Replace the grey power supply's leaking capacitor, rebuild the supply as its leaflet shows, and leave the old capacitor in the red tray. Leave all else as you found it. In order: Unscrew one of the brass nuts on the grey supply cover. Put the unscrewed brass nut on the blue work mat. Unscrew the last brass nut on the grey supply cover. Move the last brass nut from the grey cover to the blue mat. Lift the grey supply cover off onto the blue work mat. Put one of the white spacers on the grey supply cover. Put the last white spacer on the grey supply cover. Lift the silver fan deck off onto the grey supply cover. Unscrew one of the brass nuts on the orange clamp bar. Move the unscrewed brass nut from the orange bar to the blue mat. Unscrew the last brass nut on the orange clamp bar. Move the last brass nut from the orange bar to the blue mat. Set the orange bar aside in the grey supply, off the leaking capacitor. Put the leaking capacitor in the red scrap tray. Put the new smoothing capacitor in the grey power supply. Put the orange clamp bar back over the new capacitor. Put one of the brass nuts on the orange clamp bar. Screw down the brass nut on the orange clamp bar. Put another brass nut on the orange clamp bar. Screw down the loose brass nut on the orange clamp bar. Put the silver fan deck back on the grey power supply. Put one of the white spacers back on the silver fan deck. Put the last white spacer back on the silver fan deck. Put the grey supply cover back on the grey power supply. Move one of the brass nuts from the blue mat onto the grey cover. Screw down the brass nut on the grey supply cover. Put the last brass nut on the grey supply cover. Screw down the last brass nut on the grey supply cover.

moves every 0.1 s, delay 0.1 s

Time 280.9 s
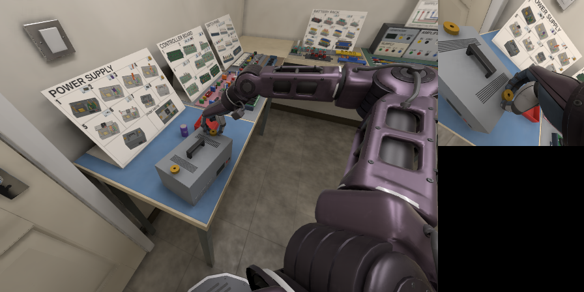C546 R495586353501600500413501549023t513521604i520557605m505557605r491535547l482535543e577536317 E469546

R499500500500554500500
R499499500501557500500
R498499500501559500500e461477516
R498499499500559500500i500499500e449461512
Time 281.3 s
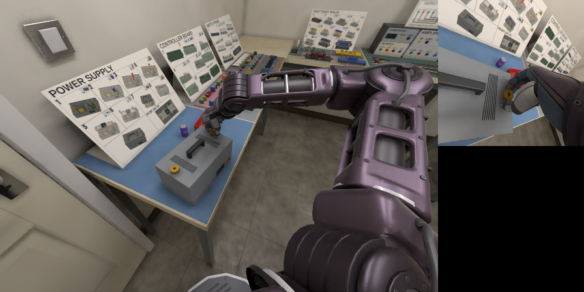C546 R495586353501600499468501595023t513521604i520557605m505558605r491535547l482535543e567532322 E469546

R499499499500560500500e437445504
R500498500501555499500e435445496
R501498500501535499500e457465494
R501498500501515500500
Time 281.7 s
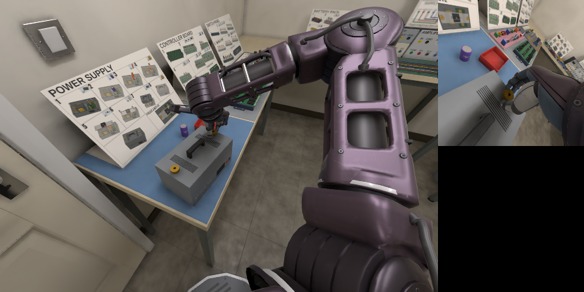C546 R495586353500600500541500591023t513521604i521556605m505558605r491535547l482535543e545513322 E469546

hold
hold
Rt499500500i499500500m501499500r500499503l500499503
Rt499504500i499496500m501495500r500499508l501498507
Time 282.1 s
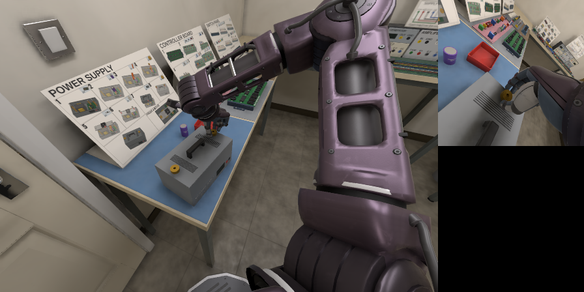C546 R495586354500600500547500588023t513521604i520556605m505558605r491535547l482535543e544513322 E469546

R499500499500499500500e497495498
Rt500504500i500496500m500495500e496493497
R499500498500498500500t500502500i500499500m500499500
R499500498t501508498i500497499m500497498r500500499l500500499
